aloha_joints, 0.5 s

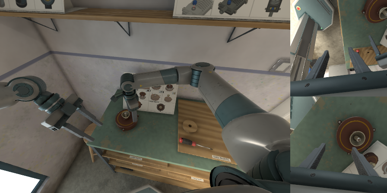R joints 80 25 -93 106 -101 85 -18, 557 -68 1011, 1 0 -100, 99 15 1, 80. L joints 90 52 -91 127 -65 65 -50, 413 112 1157, -27 -50 -82, 88 -48 0, 60. Torso joints 860. Base. Camera 135 -23 1588, 68 -21 -70, -29 -96 0
[1.574, 0.906, -1.583, 2.217, -1.135, 1.138, -0.866, 0.47, 1.397, 0.445, -1.622, 1.843, -1.770, 1.488, -0.309, 0.63, 0.860, 0.000, 0.000, 0.000]

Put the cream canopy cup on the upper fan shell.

[1.574, 0.905, -1.584, 2.216, -1.135, 1.139, -0.867, 0.47, 1.412, 0.625, -1.609, 2.211, -1.756, 1.544, -0.129, 0.63, 0.860, 0.000, 0.000, 0.000]
